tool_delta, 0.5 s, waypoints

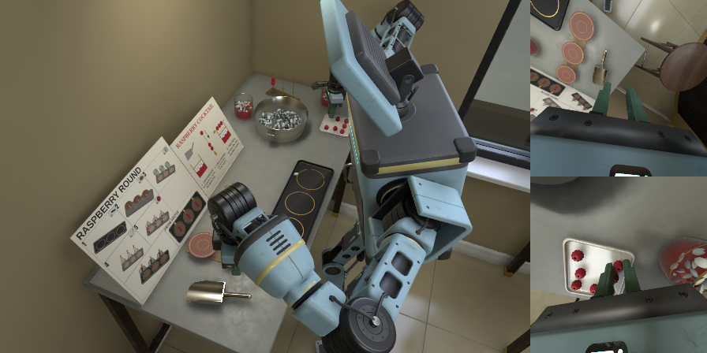R 298 1076 1367, 0 100 -1, -11 1 99, 17. L -55 787 459, 0 100 0, -1 0 -100, 27. Base. Camera 1970, 1 74 68, 100 -1 0

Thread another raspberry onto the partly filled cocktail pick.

R556546430499500479498 L500501501 B500499500
